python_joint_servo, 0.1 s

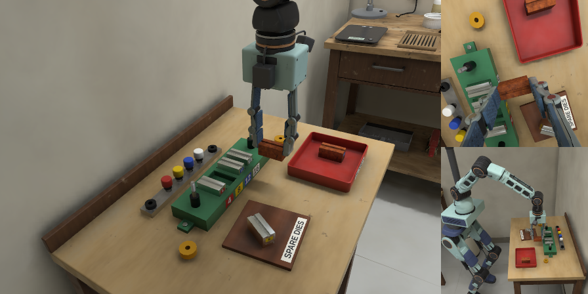R joints 24 45 27 87 -24 54 -98, 590 -54 101, 0 0 -100, -95 -32 0, 51. Torso joints 353. Base. Camera 200 350 465, 67 -48 -56, -62 -78 -7
arm.servo_j([0.416, 0.786, 0.479, 1.513, -0.414, 0.940, -1.712])
arm.gripper.move(0.051)
torso.move(0.353)
base.move(0.000, 0.000, 0.000)

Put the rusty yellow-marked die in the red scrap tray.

arm.servo_j([0.516, 0.753, 0.477, 1.588, -0.416, 0.905, -1.795])
arm.gripper.move(0.042)
